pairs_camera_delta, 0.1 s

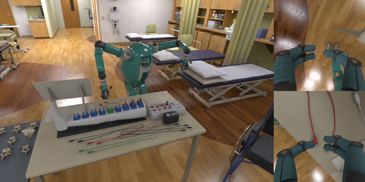R -303 74 1591, 12 93 34, -25 36 -90, 19, tips 0 -19 129, 12 18 131, -12 17 131. L 572 -253 1935, -2 87 49, -74 32 -59, 18, tips 0 18 129, 12 -17 131, -12 -17 131. Base. Camera 912, 2 -87 -49

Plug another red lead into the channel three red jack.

R: position x=-26 y=+2 z=+14 rotation rx=+8.0 ry=-7.9 rz=+3.2 grip=+1 thumb thumb_x=+0 thumb_y=+0 thumb_z=+0 index index_x=+0 index_y=+0 index_z=+1 middle middle_x=+0 middle_y=+1 middle_z=+0 | L: position x=+0 y=+0 z=+0 grip=+1 thumb thumb_x=+0 thumb_y=+0 thumb_z=+0 index index_x=+0 index_y=+0 index_z=+0 middle middle_x=+0 middle_y=+0 middle_z=+0
